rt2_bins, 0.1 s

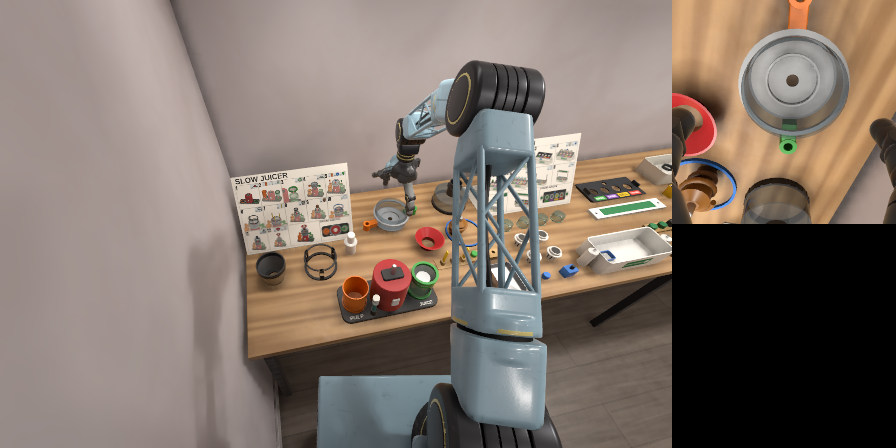R 856 -35 167, 1 1 -100, 92 40 1, 148, tips 0 -87 176, 30 124 157, 0 85 178, -30 125 157. Base. Camera 17 203 985, 65 -1 -76, -1 -100 0

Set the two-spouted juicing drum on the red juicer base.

0 131 129 124 128 128 128 6 128 128 128 128 128 128 128 128 128 128 128 128 128 128 128
